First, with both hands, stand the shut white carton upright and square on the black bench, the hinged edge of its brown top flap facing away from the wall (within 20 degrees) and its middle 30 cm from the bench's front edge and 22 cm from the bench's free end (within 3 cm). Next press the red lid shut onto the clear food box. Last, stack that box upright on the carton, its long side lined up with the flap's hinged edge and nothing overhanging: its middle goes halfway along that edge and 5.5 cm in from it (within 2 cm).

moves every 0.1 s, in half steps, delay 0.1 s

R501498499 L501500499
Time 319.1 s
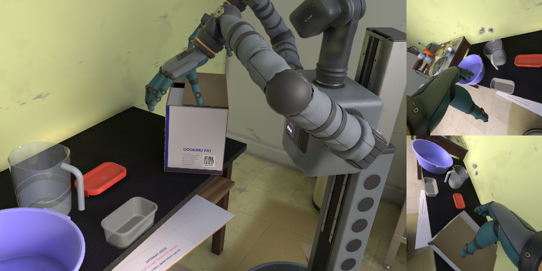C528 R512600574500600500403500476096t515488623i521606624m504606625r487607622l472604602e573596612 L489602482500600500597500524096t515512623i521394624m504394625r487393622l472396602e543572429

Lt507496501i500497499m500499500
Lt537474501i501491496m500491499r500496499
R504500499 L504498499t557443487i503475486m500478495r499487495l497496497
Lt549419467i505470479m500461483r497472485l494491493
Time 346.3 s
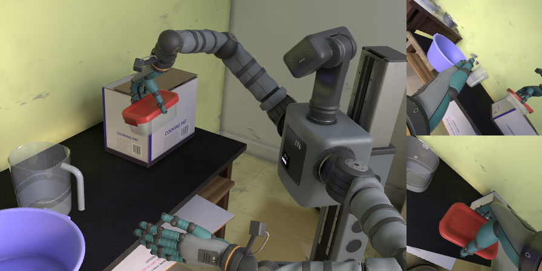C528 R468626534516599506421509561096t515489623i521602625m504599626r488600621l472597606e523591568 L499649436469500595595499531029t555396574i526357597m505346602r482355597l460377585e600635388

R505450598e526504547
R504456602499498501500e527508549
R504464605499498504500e529512550
R504474605498498507500t501522504r500497500e526520550
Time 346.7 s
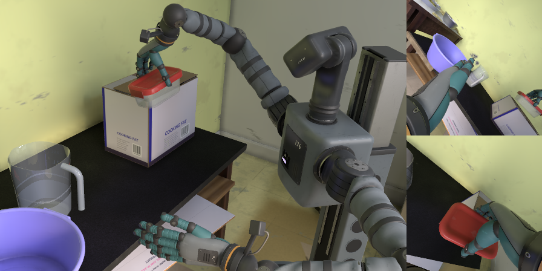C528 R469615556516599504421510560096t513489623i521602625m504600626r488600622l472597606e530591579 L499649436469500595595499531029t555396574i526357597m505346602r482355597l460377585e600635388

R504480608498496507500e523528550
R502490609498494507500e523534550
R502500609497492508500e526538550
R504510608497492511500
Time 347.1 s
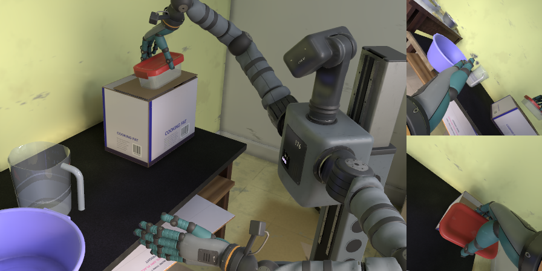C528 R470611579510599503419507558096t514489623i521602625m504600626r488600621l472597606e536596591 L499649436469500595595499531029t555396574i526357597m505346602r482355597l460377585e600635388

R504518605498492513500
R503520584498494510500
R503518561498496507500e508540523
R504512535500496506500e500530514
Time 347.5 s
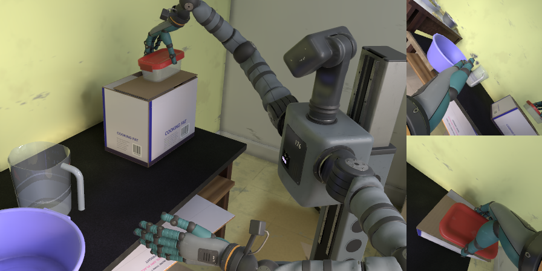C528 R470615602502600500415502553096t514489623i521602625m504600626r488600621l472597606e541607601 L499649436469500595595499531029t555396574i526357597m505346602r482355597l460377585e600635388

R503506517e497516506
R503500506
hold
hold
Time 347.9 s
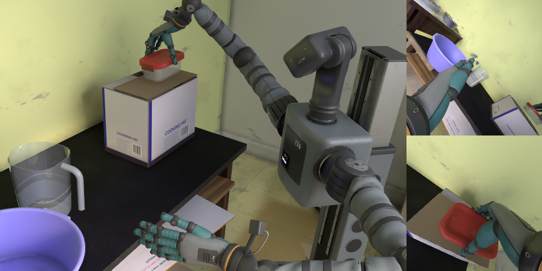C528 R470617607500600500414500551096t514489623i521602625m504600626r488600621l472597606e542611603 L499649436469500595595499531029t555396574i526357597m505346602r482355597l460377585e600635388

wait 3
R503498497t502522504m500494500r500496501
hold
R503498497
hold
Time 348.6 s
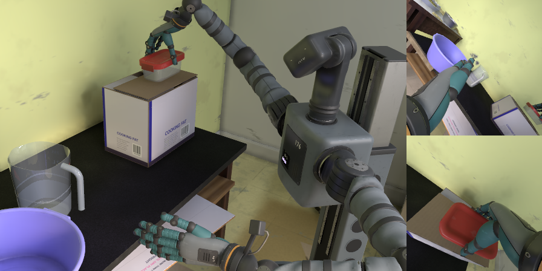C528 R470617607500600500414500551096t515489623i521602625m504599626r488599622l472597606e542611603 L499649436469500595595499531029t555396574i526357597m505346602r482355597l460377585e600635388

Rt499522504i499487503r500497500
R501500499
R501514499499500504500
R500528500497498508500
R501528501498498507500
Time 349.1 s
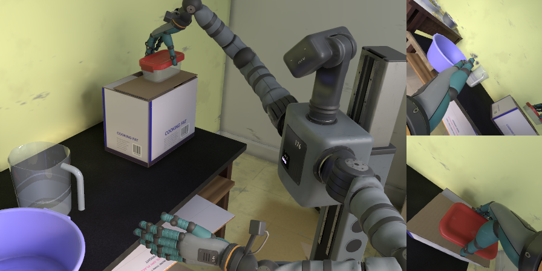C528 R470618607499600500414499551096t515489623i521602625m504599626r488599621l472597606e542613604 L499649436469500595595499531029t555396574i526357597m505346602r482355597l460377585e600635388

R501518499
R501510499
R501506499t498522504m500495500r501496501
hold
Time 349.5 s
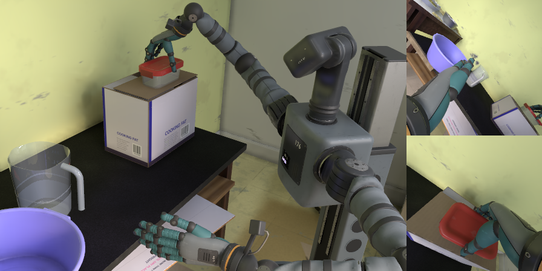C528 R469623607496600499414497551096t515489623i521602625m504599626r488599621l472597606e544618606 L499649436469500595595499531029t555396574i526357597m505346602r482355597l460377585e600635388

R503502500
hold
hold
R503498500
hold
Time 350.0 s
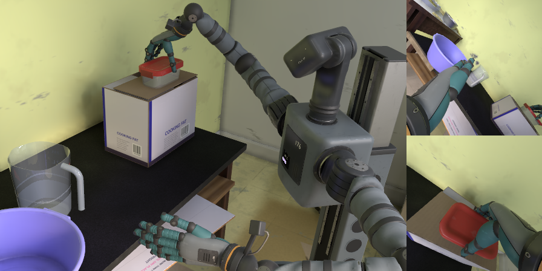C528 R469623607496600499414497551096t514489623i521602625m504599626r488599622l472597606e544618606 L499649436469500595595499531029t555396574i526357597m505346602r482355597l460377585e600635388

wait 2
Rt500515503i500492502m500497500r500498500
Rt500503501i500498501m500499500r500499500
Rt500499500i500501500m500501500r500501500l500501500
Rt500498499i500501499m500501500r500501500l500501499
Rt500499499i500502499m500502500r500502500l500502499
R501500499t500498499m500503500r500503500l500504498
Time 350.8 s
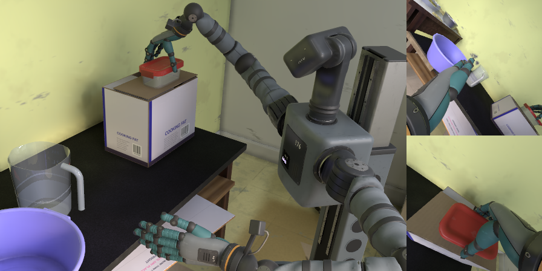C528 R469623607496600499414497551096t514486622i521603625m504601625r488601622l473595607e544618606 L499649436469500595595499531029t555396574i526357597m505346602r482355597l460377585e600635388

Rt500499499i500504498
Rm500501500r500501500
Ri500505498
Rt500502501i500506497
R503498500t500499499i500509494m500504499r500504500l499504498
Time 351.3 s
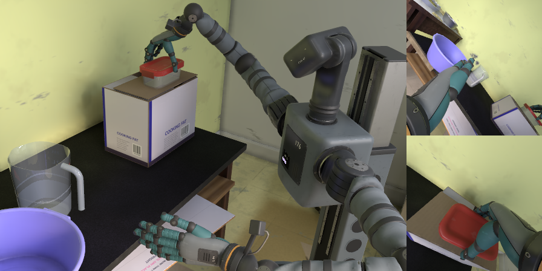C528 R469623607496600499414497551096t514484621i521603625m504603626r488603622l473598606e544618606 L499649436469500595595499531029t555396574i526357597m505346602r482355597l460377585e600635388

R503494500t501495497i500515490m500512495r500512495l499511493
R503484500i500509494l500510494
R504472499t501496498i500504498
R507458496501500504500
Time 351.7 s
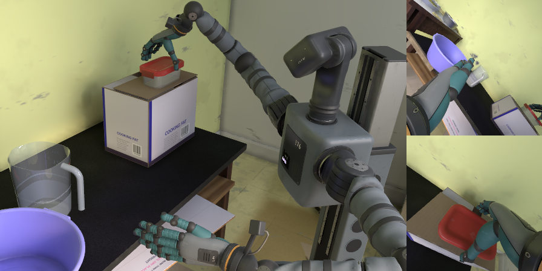C528 R470621607496600499414497551096t515480618i521616617m504614621r488614617l473607601e543617605 L499649436469500595595499531029t555396574i526357597m505346602r482355597l460377585e600635388

R517440489505500511500i500499501l499504497
R531434484510502516500r500501500l499504497
R540442478512502521500
R541456477512500521500
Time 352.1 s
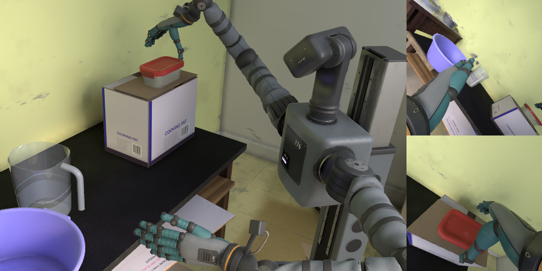C528 R474609604487599505415486551096t515479618i521615619m504615621r488616617l472611598e544613604 L499649436469500595595499531029t555396574i526357597m505346602r482355597l460377585e600635388

R534468481511500517500e503514506
R523480486507500513500
R511492495
hold
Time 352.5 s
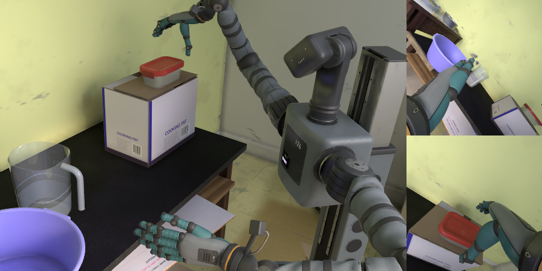C528 R479603601474596511418472550096t515479618i521615619m504615621r488616617l472611597e545616606 L499649436469500595595499531029t555396574i526357597m505346602r482355597l460377585e600635388

hold
hold
hold
hold
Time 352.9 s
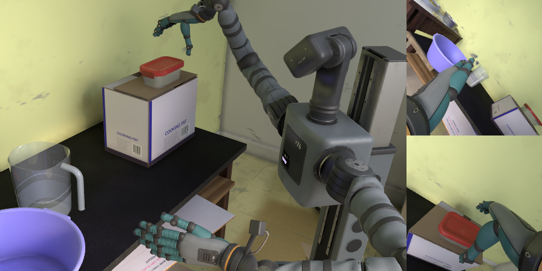C528 R479602601475596511418473550096t515479618i521615619m504615621r488616617l472611597e545616606 L499649436469500595595499531029t555396574i526357597m505346602r482355597l460377585e600635388

hold
hold
hold
hold
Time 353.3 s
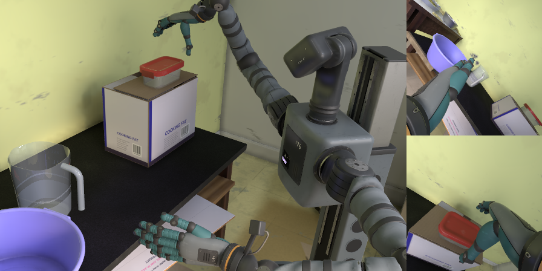C528 R479602601475596511418473550096t515479618i521615619m504615621r488616617l472611597e545616606 L499649436469500595595499531029t555396574i526357597m505346602r482355597l460377585e600635388

done
